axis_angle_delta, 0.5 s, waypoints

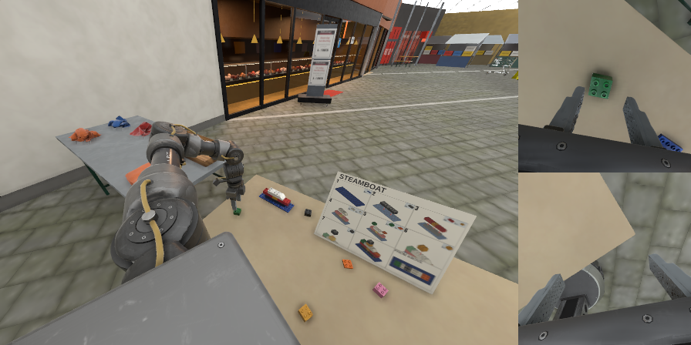R 487 -398 163, 0 0 -100, 0 -100 0, 110. L 341 641 63, -1 0 -100, 74 67 -1, 52. Base. Head 56 36. Camera 99 73 694, 45 67 -59, 83 -55 0

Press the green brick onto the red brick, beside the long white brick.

right position: 0.0 0.0 0.0
left position: -0.3 -0.3 -1.3; rotation: 0.61 -0.39 0.69 0.6
base: 0.0 0.0 0.0
